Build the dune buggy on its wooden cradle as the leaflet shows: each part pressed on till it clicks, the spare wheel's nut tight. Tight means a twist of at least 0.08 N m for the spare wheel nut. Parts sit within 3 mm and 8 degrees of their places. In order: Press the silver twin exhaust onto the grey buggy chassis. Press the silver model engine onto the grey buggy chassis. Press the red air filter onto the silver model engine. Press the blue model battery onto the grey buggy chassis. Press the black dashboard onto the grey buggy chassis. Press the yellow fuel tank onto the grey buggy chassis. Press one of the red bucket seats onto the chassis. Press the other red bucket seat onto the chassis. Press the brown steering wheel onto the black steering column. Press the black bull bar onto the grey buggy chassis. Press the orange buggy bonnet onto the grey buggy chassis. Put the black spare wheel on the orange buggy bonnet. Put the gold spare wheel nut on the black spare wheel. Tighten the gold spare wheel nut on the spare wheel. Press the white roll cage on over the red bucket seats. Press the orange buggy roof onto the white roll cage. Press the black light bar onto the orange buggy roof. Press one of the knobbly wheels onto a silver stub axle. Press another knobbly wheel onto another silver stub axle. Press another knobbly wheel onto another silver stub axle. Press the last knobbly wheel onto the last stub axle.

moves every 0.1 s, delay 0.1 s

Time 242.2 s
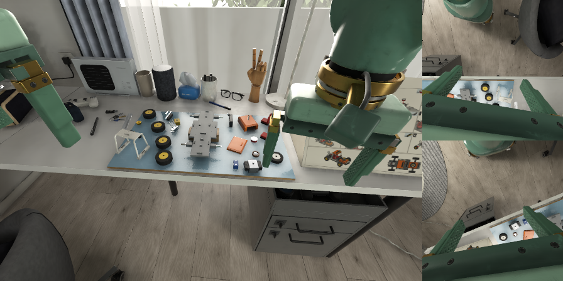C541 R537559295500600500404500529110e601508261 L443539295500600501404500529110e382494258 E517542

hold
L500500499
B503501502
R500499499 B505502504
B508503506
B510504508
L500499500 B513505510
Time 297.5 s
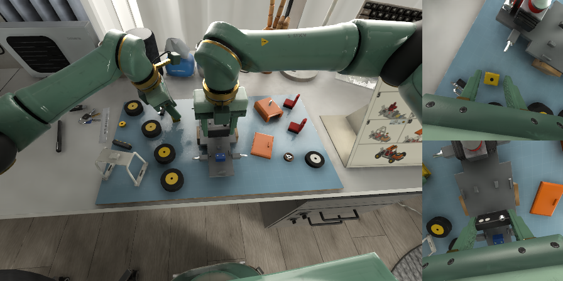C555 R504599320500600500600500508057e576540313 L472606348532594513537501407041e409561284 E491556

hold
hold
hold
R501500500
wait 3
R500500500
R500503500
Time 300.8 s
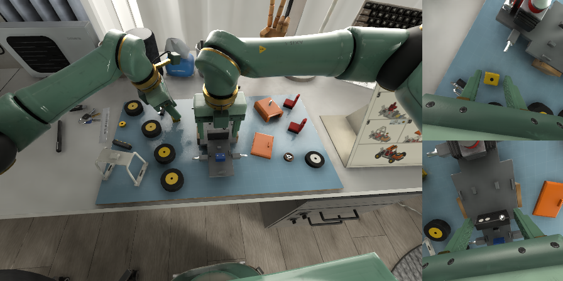C555 R504601321500600500600500508076e576542313 L472606348532594514537501407041e409562284 E491556

R504475502501505500500 L500519499
R516463510503516500500 L501514499
R530461519504529499466 L501505499500500500480
R544477528506543498500
R554497534508552497500
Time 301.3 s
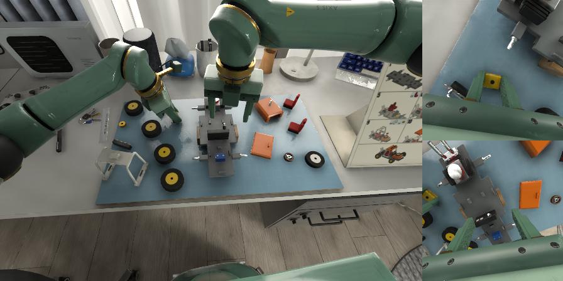C555 R513587327501600505597500478055e582534312 L472612348532594513537501407029e410564283 E491556

R558509536507556495500
R560512536506557493500
R560513534505557491500 L500499500500500500490
R559514533504557490500 L502496498500503500500
R560514532502557490500 L510481490500514500500
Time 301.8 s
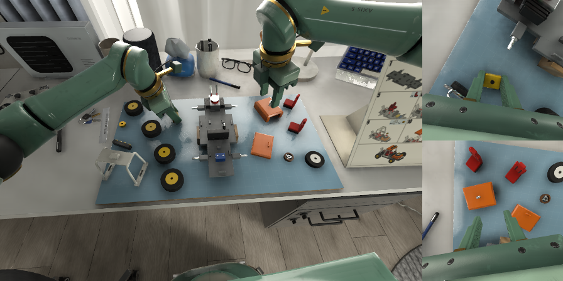C555 R545592347521598504522499403042e596536307 L472611347532594513536501407029e410564283 E491556

R558513531500555490500 L519467480500528500500
R551511527499549491500 L528462469500543500500
R539509521499540493500 L534465462499553500500
R522505511500523496500 L536467459499558500500
R508502503 L536470459499559500500e534469516
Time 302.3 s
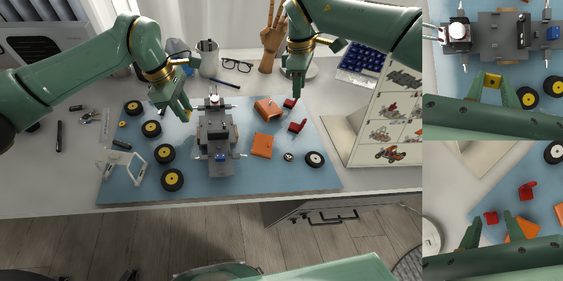C556 R568597360528594482448499415042e592539308 L487594332531594488460501408029e417550290 E491556

L535474459499559500500e540470514
L533483460499558500500e544472511
L531501464500554500500e544482507
L526519470500546500500e541496504
L515530482499528500500
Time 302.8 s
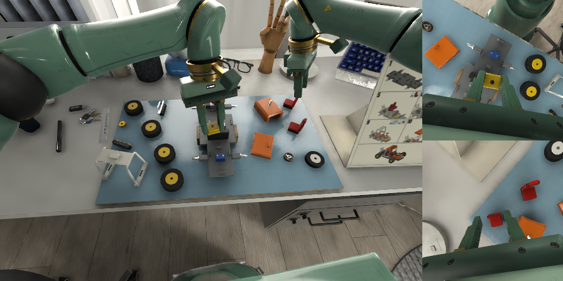C555 R568597360528594483447500415042e592539309 L504591313506594467401500483029e438539295 E491556

L505529493500510500500
L501518498
hold
L500499500500500500500
hold
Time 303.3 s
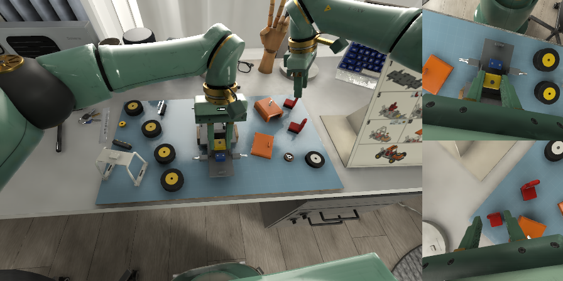C555 R568597360528594483447500415042e592539309 L505599311503594466400500492029e441543295 E491556

hold
L500500499
hold
hold
L500499498
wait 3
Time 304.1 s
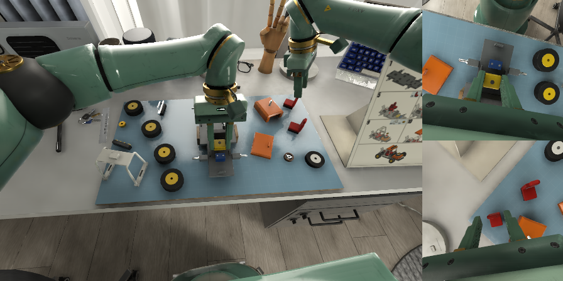C555 R568597360528594483447500415042e592539309 L505599311503594466400500492029e441543295 E491556

L500500500
L500501500
L500502500
L500502500501500500500
L500502500
L500503500
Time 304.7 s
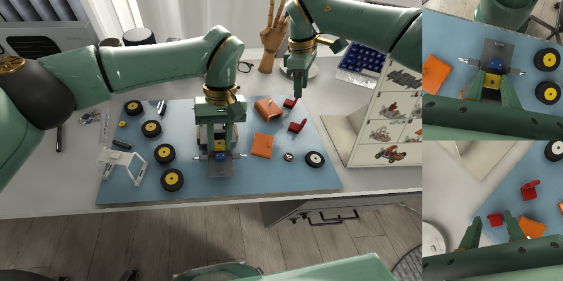C555 R568597360528594483447500415042e592539309 L505600311503594466400500492029e441544295 E491556

L500503499
L500503499
L500504499
L500504499
L500504499
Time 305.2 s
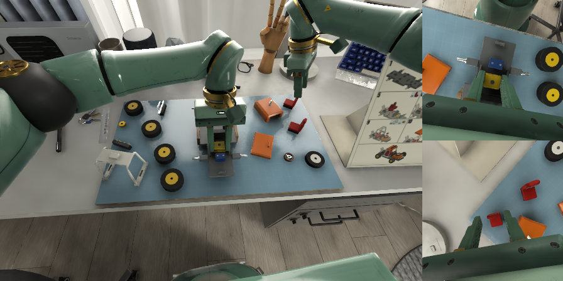C555 R568597360528594483447500415042e592539309 L505602311503594466400500492029e441545295 E491556

hold
hold
L500500500500500500500
hold
hold
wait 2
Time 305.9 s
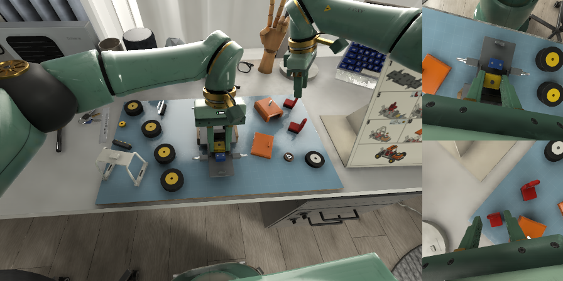C555 R568597360528594483447500415042e592539309 L505602312503594466400500493029e441545295 E491556

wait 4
L500500500500500500519
hold
L500499499
hold
R500504499 L500496499
R500519500499499500500 L500488499
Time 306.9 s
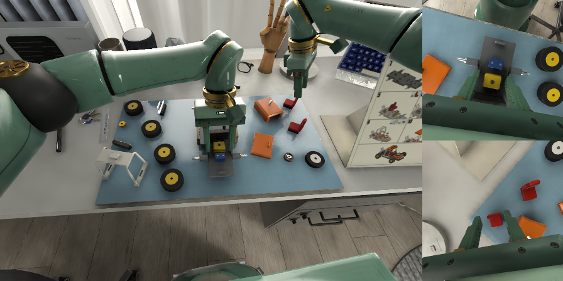C555 R568597360528594483447500415042e592539309 L505602311503594466400500493048e441544295 E491556

R500531500499498500500 L498478501501499500500
R500531499500498500500 L492469506502495500500
R500523499 L482469512503488501500
R500512499 L467485522505479501500
R499503500500500500480 L456504530506472502500
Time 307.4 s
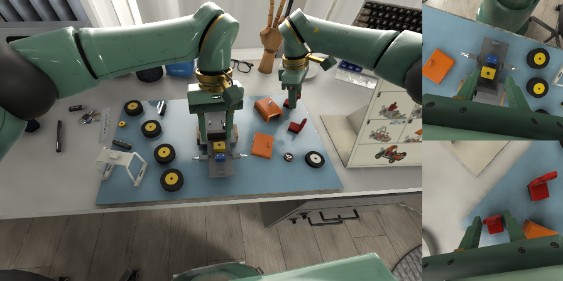C555 R568610360528594482449499414042e590547309 L500590315506595470402500480048e432537294 E491556

L451512533507469503500
L451512534507468504500
L450511534507468504500e467511490
L450512534506469505522
L449512534505468506500
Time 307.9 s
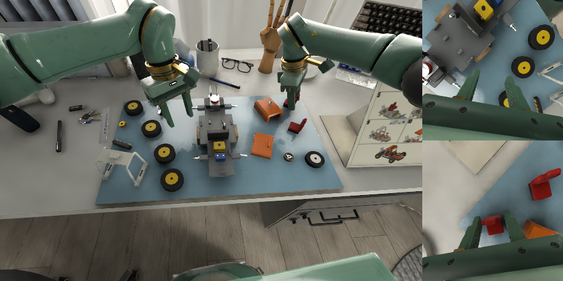C555 R568611360528594482449499414042e590547309 L477595331513598486424501435048e416541290 E491556

R500494499501499500500 L449511533505468507500
R497476498501496500500 L448511533504469508500
R490461496500489500500 L451510531503471508500
R474457491500472500490 L456509527503474507500
R460465485499457500500 L467507520502480505500
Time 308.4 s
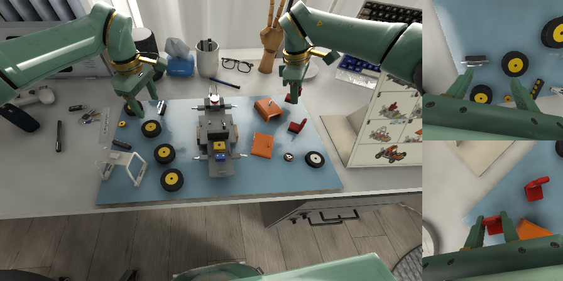C555 R566602359530594486456500410029e592541308 L450601348505600498472500404070e409543288 E491556

R452477482499449499500 L483503511501489503500
R449489482499446500500
R446496482499444500500 L501499500
R444498481500444500500
R443500480500444501500
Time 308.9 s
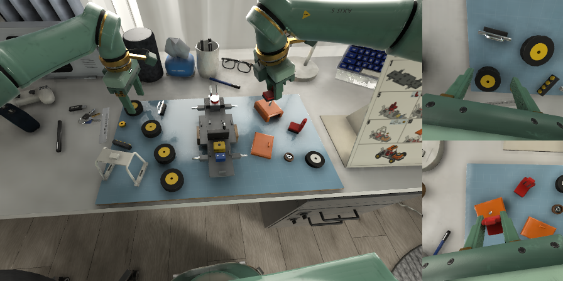C555 R539592350530594518552500415029e588532310 L441603354501600500491500400070e410544288 E491556

R444501480499444501500
R444505479499444501500
R448509481500450501500
R462514485500464501500
R477516491500478501500
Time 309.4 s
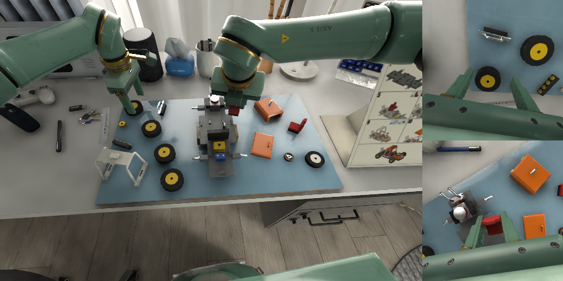C555 R511594339503594534600499494029e581534312 L441603354500600500490500400070e410544288 E491556

R490511496500490501500
R497503498500497501500
R500499499
hold
hold
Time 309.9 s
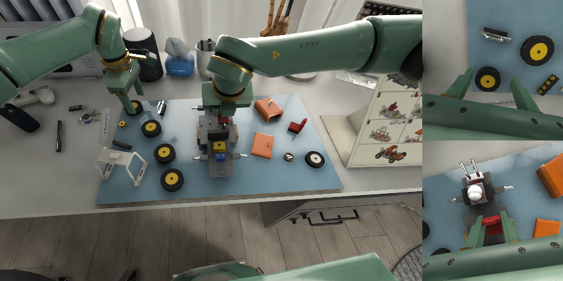C555 R507598338497594534600501508029e581536312 L441603354501600500490500400070e410544288 E491556

hold
R500501500
R500503501
R500505500
R500505500
R500504499
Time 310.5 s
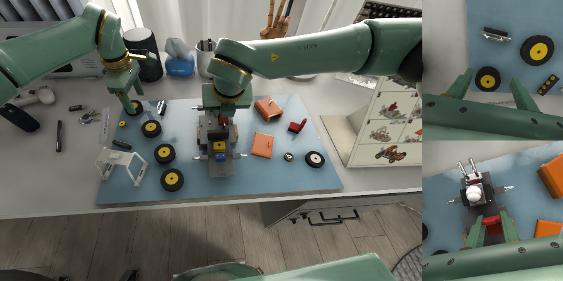C555 R507600338497594534600500507029e581538313 L441603354501600500490500400070e410544288 E491556

R500503499
R500503499
R500503500
R500504500
hold
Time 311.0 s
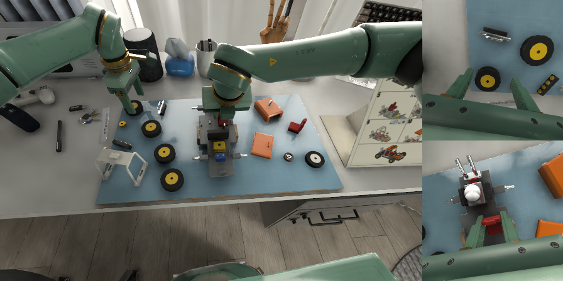C555 R507601338497594534600500507029e580538313 L441603354501600500490500400070e410544288 E491556

hold
R500500500500500500500
hold
hold
hold
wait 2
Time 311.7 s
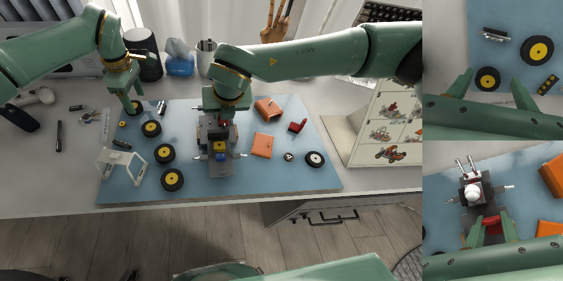C555 R507601338497594534600500507029e580538313 L441603354501600500490500400070e410544288 E491556

hold
hold
R500499500500500500518
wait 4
R500493499
R500484499
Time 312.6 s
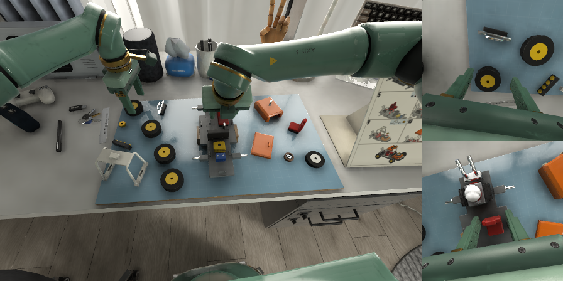C555 R507601338497594534600500507047e580538313 L441603354501600500490500400070e410544288 E491556

R503469499499501500500
R508456499498502500500
R524464498496506500500
R544486496493511500500
R557504496490515500500
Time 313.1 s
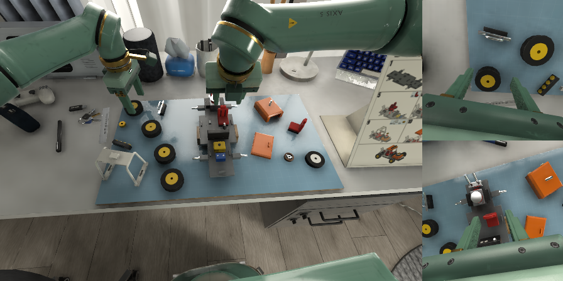C555 R512586338498595532600500504047e585529311 L441603354501600500490500400070e411544288 E491556

R560513495490517501472
R559516494490516501500
R559516494490516501500
R558515495490516502500
R558515495490517503500
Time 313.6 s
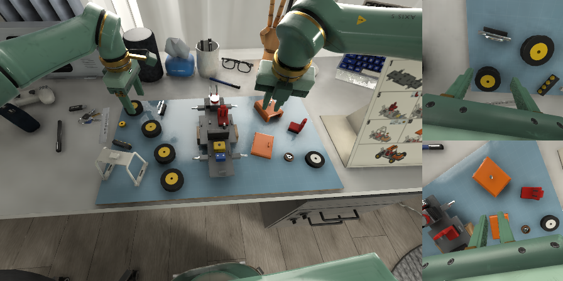C555 R545592336503599513596501473019e611535297 L441603354501600500490500400070e410544288 E491556

R553513496491515503500
R544511496493512502500
R527507497496507501500
R511503498498503500500
R502500500
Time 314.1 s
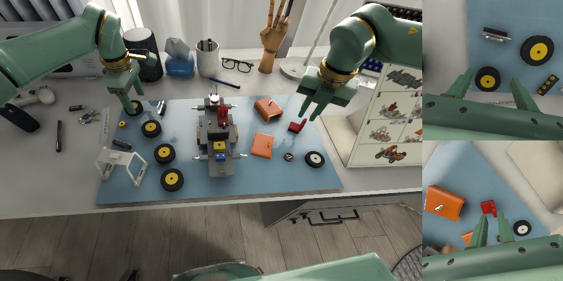C555 R566598334499600500588501453019e621538286 L441603354501600500490500400070e410544288 E491556

hold
hold
R500508500
R499520500
R499524500
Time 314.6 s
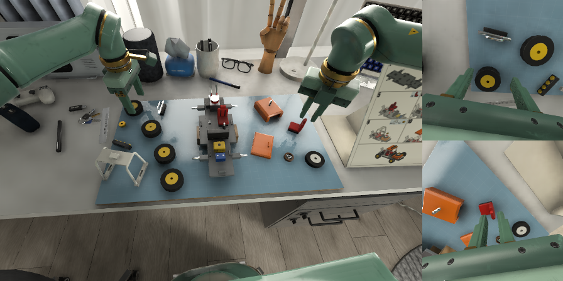C555 R566600335500600500588500453019e621539287 L441603354501600500490500400070e410544288 E491556

R500520499
R500512499
R500505499501500500481
hold
hold
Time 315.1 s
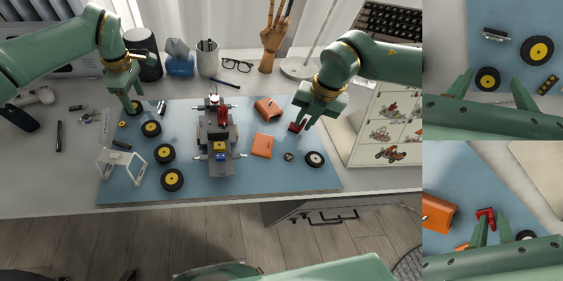C555 R566608334500600500588500453007e621542287 L441603354501600500490500400070e410544288 E491556

hold
hold
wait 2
R493489500500494500500
R484474500500485500500e493486509
R468468501500472500500
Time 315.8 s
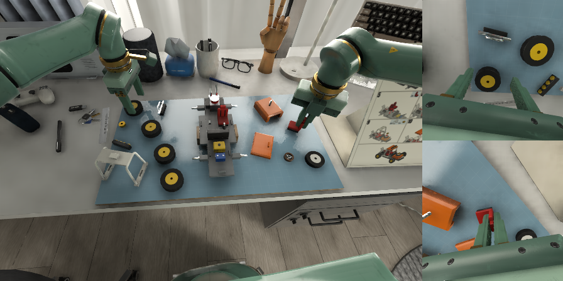C555 R564605335500600501591501459007e620541287 L441603354500600500490500400070e410544288 E491556

R454471502499460500500
R446475503499452500500
R443477503500449500500
R442477502500448501500
R442477502500449501500
